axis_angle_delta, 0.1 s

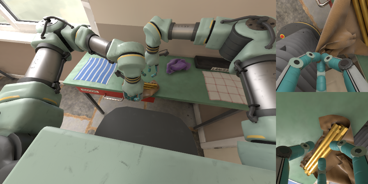R 515 17 835, 0 0 -100, -100 -1 0, 36, tips 0 -26 147, 23 13 147, -23 13 146. L 328 73 838, 3 1 -100, 100 0 3, 1, tips 0 6 148, 9 -6 147, -8 -7 147. Base. Head 10 56. Camera 96 13 1243, 55 10 -83, 17 -99 0

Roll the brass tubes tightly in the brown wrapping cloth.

right position: 0.0 0.0 0.0; gripper: 3.6; thumb: 0.0 0.0 0.0; index: 0.0 0.0 0.0; middle: -0.1 0.1 0.1
left position: -0.2 0.0 -0.9; rotation: 0.97 0.22 -0.01 0.1; gripper: 4.5; thumb: 0.0 -3.3 -2.4; index: -3.7 2.2 -3.5; middle: 3.6 2.3 -3.5
base: 0.0 0.0 0.0
